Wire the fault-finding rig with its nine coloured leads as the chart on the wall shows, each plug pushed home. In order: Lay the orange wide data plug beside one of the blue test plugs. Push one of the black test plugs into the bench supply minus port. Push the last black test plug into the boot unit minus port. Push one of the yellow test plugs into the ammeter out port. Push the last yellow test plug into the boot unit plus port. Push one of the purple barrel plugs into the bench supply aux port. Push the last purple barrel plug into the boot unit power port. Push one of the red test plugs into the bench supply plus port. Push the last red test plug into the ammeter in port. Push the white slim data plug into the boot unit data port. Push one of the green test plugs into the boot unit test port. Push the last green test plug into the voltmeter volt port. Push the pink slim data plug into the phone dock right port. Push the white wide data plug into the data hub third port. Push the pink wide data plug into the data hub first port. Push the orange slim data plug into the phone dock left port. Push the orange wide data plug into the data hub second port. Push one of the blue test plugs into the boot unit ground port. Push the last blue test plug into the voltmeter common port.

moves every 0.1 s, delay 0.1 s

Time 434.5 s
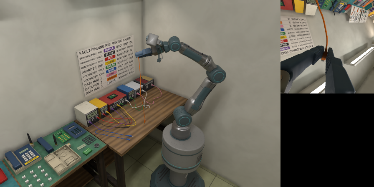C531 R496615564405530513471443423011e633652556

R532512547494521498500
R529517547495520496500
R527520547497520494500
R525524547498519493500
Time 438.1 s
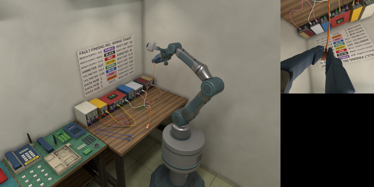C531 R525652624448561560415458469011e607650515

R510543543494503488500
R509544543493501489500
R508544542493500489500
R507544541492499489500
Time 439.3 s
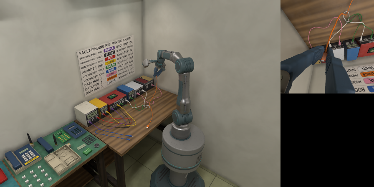C531 R532711676479594526407489465011e574638571

R500547533489487494500
R498548532488485494500
R497548530487483495500
R495550528490483496500
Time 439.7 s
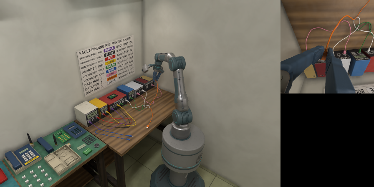C531 R532734693486599502416489447011e565652607

R493551526493484498500
R487549525497485500500
R483546526499487501500
R480537523501491500500
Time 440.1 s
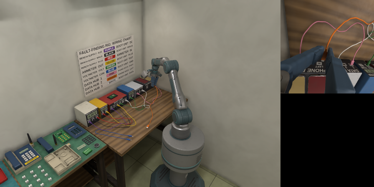C531 R528756705490599489431485430011e559669627

R481526518501495500500
R488512509
hold
hold
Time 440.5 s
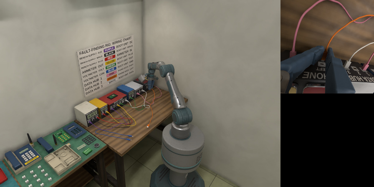C531 R521766712491599488436485425011e555676633

hold
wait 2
R500498498
R500497498
hold
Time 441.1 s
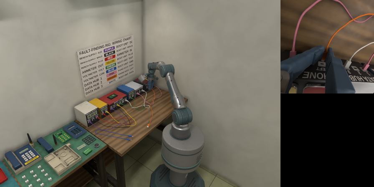C531 R521766712491599489435485425011e555676632

hold
hold
R500499499
R498499500
R497499501
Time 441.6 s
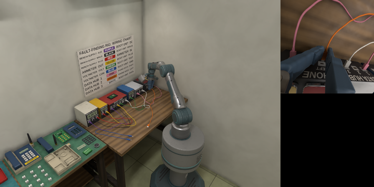C531 R521766712491599489435485425011e555676632

R497498502
R497498502
R497498501
R497499501
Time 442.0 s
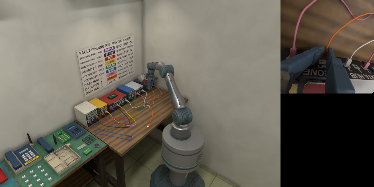C531 R520766713491599488435485425011e554678633

R496499502
R495499503
R494499504
R494499504
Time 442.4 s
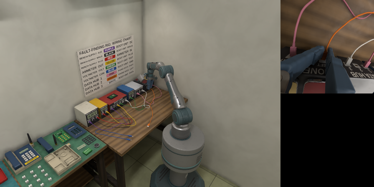C531 R519766714491599488435485425011e554679634

R495499504
hold
hold
R500499499
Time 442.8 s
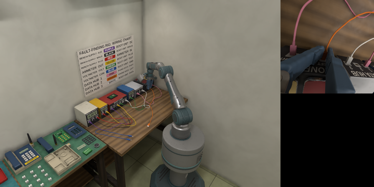C531 R518766714491599488435485425011e553681635

R503499497500500500500
R504499496
hold
hold
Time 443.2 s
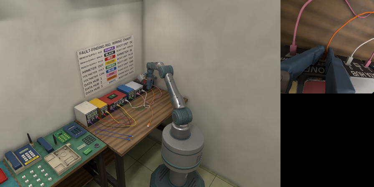C531 R518766714491599488436485425011e554679634

R502499497
R500499499
hold
hold
R502499498
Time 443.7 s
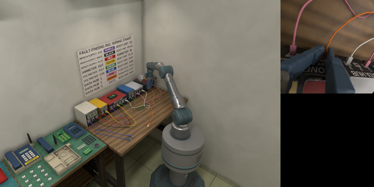C531 R518766714491599488436485425011e553680635

hold
R503499497
hold
hold
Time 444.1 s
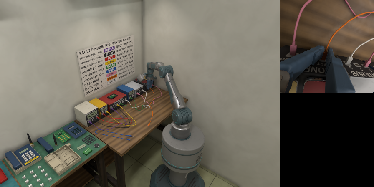C531 R518766714491599488436485425011e554679635

R502499498500500500515
R501499498500500500508
R500499498
R499498498
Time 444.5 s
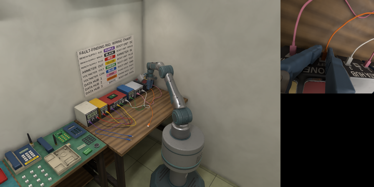C531 R519766714490599488436485425019e554679634

R499498498
hold
hold
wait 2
R502484495500500500513
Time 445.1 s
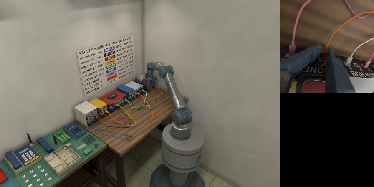C531 R518766714491599488436485425019e553679634

R504469490
R503460473500497500500
R502463455500492500500
R499471441499486501500
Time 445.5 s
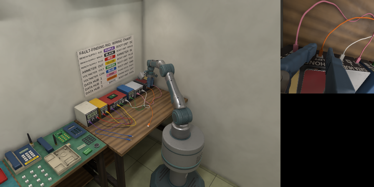C531 R519756709491599488437485424032e555672629

R499482435498480501500
R498491432497474501500
R499495431496469501500
R499497430496466501500
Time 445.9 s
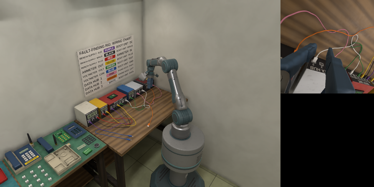C531 R519747679494598484466483408032e558652605

R499498430496466500500
R499498430495466500500
R500499431495465499500
R500499431495465499500
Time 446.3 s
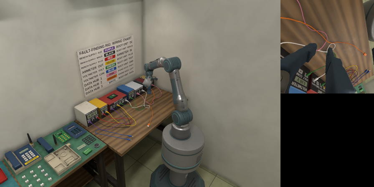C531 R519747650503598478515478404032e560644588

R500498431496465498500
R500498431496465498500
R500499431496465498500
R499501432496467497500
